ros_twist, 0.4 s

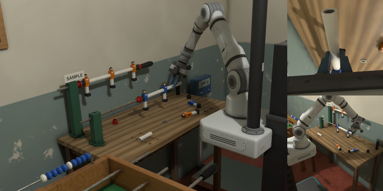R 611 -140 146, 20 43 -88, -96 -7 -26, 19. Base. Camera -644 1293 692, 69 -65 -30, -70 -71 -5

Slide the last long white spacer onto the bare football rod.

twist: {linear: {x: -0.012, y: 0.176, z: 0.000}, angular: {x: 0.00, y: 0.00, z: 0.00}}
gripper: {position: 0.013}
cmd_vel: {linear: {x: 0.000, y: 0.000}, angular: {z: 0.000}}
